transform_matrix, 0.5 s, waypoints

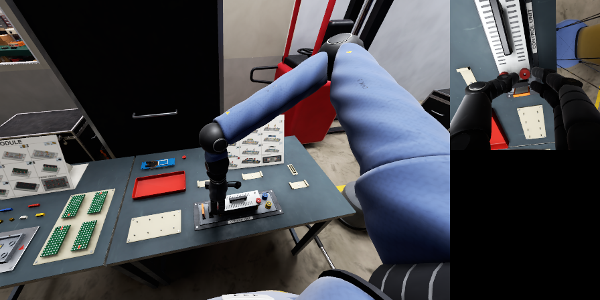R 496 -68 118, 0 0 -100, -97 25 0, 22, tips 0 -23 176, 15 21 178, -15 22 178. Base. Head -12 43. Camera 138 -22 779, 71 -14 -68, -20 -98 0
matrix: -0.252 -0.968 -0.003 0.496 -0.968 0.252 0.002 -0.068 -0.001 0.003 -1.000 0.118; gripper: 0.022; thumb: 0.000 -0.023 0.176; index: 0.015 0.021 0.178; middle: -0.015 0.022 0.178
base: 0.000 0.000 0.000
head: -0.202 0.749

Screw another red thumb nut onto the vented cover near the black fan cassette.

matrix: 0.405 -0.914 0.000 0.497 -0.914 -0.405 0.003 -0.067 -0.003 -0.001 -1.000 0.119; thumb: 0.000 -0.024 0.177; index: 0.015 0.021 0.179; middle: -0.015 0.021 0.179
head: -0.204 0.750
